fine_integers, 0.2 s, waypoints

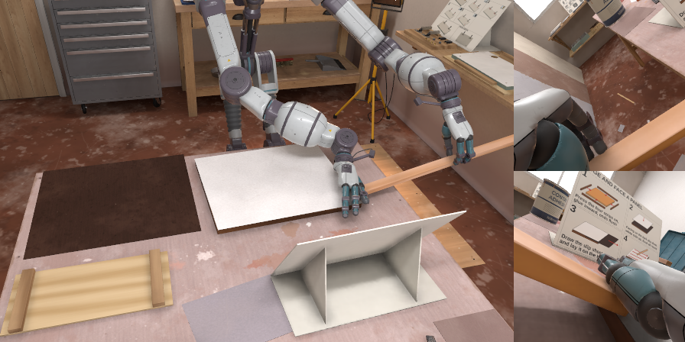R 876 83 725, 43 -10 -90, 79 -44 43, 34, tips 69 129 91, 37 177 119, 6 189 125. L 851 470 867, 4 17 -99, -100 -1 -4, 28, tips 19 -32 153, 29 -80 154, 6 -81 154. Base. Camera 1862 -553 1678, -78 24 -57, 29 96 2
87595,8312,72541,23767,14439,4638,3379,6916,12902,9144,3746,17697,11937,648,18947,12548,85101,47021,86707,-21271,21049,1384,2803,1900,-3224,15293,2930,-8049,15428,551,-8085,15420,0,0,0

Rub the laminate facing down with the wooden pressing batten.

82619,8091,69881,23076,14211,4342,3465,7022,12809,9248,3728,17712,11962,639,18881,12605,80706,46849,86705,-21271,21139,1433,1304,2001,-6010,14403,2946,-6269,14821,586,-7189,15120,-21,-6,-5
